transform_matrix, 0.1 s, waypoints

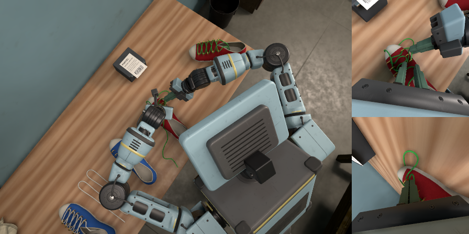R 571 11 64, 27 69 -67, -74 -30 -60, 1. L 538 60 116, 22 -34 -91, -75 -66 7, 20. Base. Camera 321 182 1175, 14 -13 -98, -64 -77 1
right matrix: 0.619 -0.738 0.268 0.571 -0.660 -0.303 0.688 0.011 -0.427 -0.603 -0.674 0.064; gripper: 0.001
left matrix: 0.626 -0.749 0.218 0.538 -0.669 -0.660 -0.343 0.060 0.401 0.069 -0.914 0.116; gripper: 0.020
base: 0.000 0.000 0.000

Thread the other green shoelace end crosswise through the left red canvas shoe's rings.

right matrix: 0.562 -0.791 0.239 0.565 -0.641 -0.234 0.731 0.016 -0.523 -0.565 -0.639 0.063; gripper: 0.000
left matrix: 0.625 -0.740 0.250 0.537 -0.636 -0.668 -0.388 0.060 0.454 0.083 -0.887 0.111
base: 0.000 0.000 -0.001
